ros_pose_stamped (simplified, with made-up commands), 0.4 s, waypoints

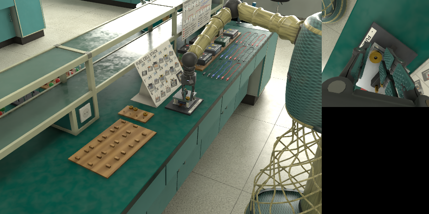R 672 -239 925, 0 0 -100, 99 -12 0, 29. Base. Camera 674 1484 1934, 8 -84 -53, -100 -9 0
pose: {position: {x: 0.6717, y: -0.2393, z: 0.9252}, orientation: {x: -0.747, y: -0.665, z: 0.000, w: 0.002}}
gripper: {position: 0.0295}
base: {forward: 0.0000, left: 0.0000, turn_left: 0.000}

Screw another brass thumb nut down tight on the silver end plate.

pose: {position: {x: 0.7007, y: -0.2267, z: 0.9652}, orientation: {x: -0.604, y: -0.797, z: 0.000, w: -0.001}}
